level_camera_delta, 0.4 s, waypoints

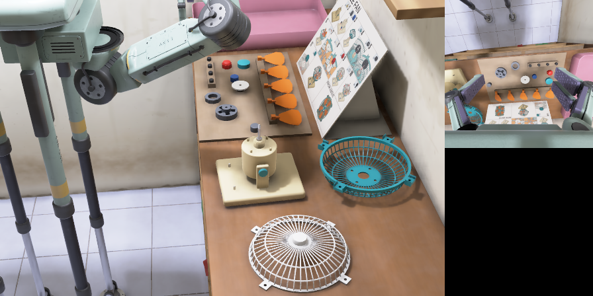R -128 800 1724, 0 100 0, 2 0 100, 120. Base. Camera 1084, -2 59 81, 100 3 0

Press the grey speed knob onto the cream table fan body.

R548558453500500500448 B500500500
